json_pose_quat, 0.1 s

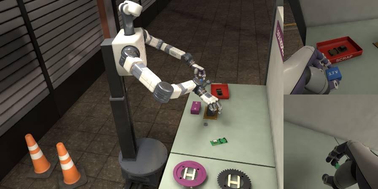R 613 -305 96, 28 -23 -93, 64 -68 36, 28, tips 15 25 124, 23 68 125, 6 68 125, -10 40 66, -21 39 59. L 530 162 74, 3 -58 -81, -99 10 -11, 14, tips 15 -27 124, 16 -67 125, 6 -45 63, -10 -43 56, -22 -42 51. Base. Camera 462 -1702 1101, -19 84 -51, 98 15 -13
{"right": {"position": [0.613, -0.305, 0.096], "rotation": [0.161, 0.912, 0.365, 0.090], "gripper": 0.028, "thumb": [0.015, 0.025, 0.124], "index": [0.023, 0.068, 0.125], "middle": [0.006, 0.068, 0.125], "ring": [-0.010, 0.040, 0.066], "little": [-0.021, 0.039, 0.059]}, "left": {"position": [0.530, 0.162, 0.074], "rotation": [0.189, 0.625, -0.718, 0.242], "gripper": 0.014, "thumb": [0.015, -0.027, 0.124], "index": [0.016, -0.067, 0.125], "middle": [0.006, -0.045, 0.063], "ring": [-0.010, -0.043, 0.056], "little": [-0.022, -0.042, 0.051]}, "base": [0.000, 0.000, 0.000]}

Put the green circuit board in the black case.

{"right": {"position": [0.604, -0.355, 0.085], "rotation": [0.121, 0.941, 0.310, 0.067], "little": [-0.022, 0.039, 0.059]}, "left": {"gripper": 0.000, "thumb": [0.017, -0.040, 0.120], "index": [0.017, -0.053, 0.121]}}
